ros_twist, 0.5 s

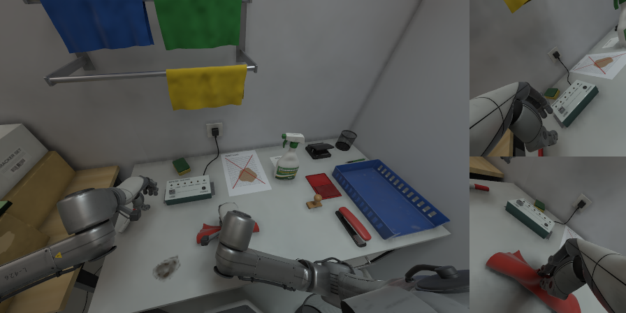R 426 -44 786, -1 -1 -100, 100 1 -1, 0, tips 17 42 133, 29 53 135, 5 54 134, -11 59 130. L 518 205 900, 17 -4 -98, -95 25 -17, 33, tips 15 -26 134, 25 -76 135, 7 -76 135, -11 -76 131. Base. Head -11 43. Camera 135 -15 1413, 72 -15 -68, -20 -98 0

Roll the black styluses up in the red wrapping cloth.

right_twist: {linear: {x: 0.000, y: -0.001, z: 0.026}, angular: {x: 0.00, y: 0.00, z: 0.00}}
right_gripper: {position: 0.000}
right_thumb: {thumb_x: 0.001, thumb_y: 0.005, thumb_z: 0.001}
right_index: {index_x: -0.001, index_y: -0.004, index_z: -0.001}
right_middle: {middle_x: 0.000, middle_y: -0.003, middle_z: 0.000}
right_ring: {ring_x: 0.000, ring_y: -0.003, ring_z: -0.002}
left_twist: {linear: {x: 0.000, y: 0.000, z: 0.000}, angular: {x: 0.00, y: 0.00, z: 0.00}}
left_gripper: {position: 0.033}
left_thumb: {thumb_x: 0.000, thumb_y: 0.000, thumb_z: 0.000}
left_index: {index_x: 0.000, index_y: 0.000, index_z: 0.000}
left_middle: {middle_x: 0.000, middle_y: 0.000, middle_z: 0.000}
left_ring: {ring_x: 0.000, ring_y: 0.000, ring_z: 0.000}
cmd_vel: {linear: {x: 0.000, y: 0.000}, angular: {z: 0.000}}
head: {pan: 0.00, tilt: 0.00}
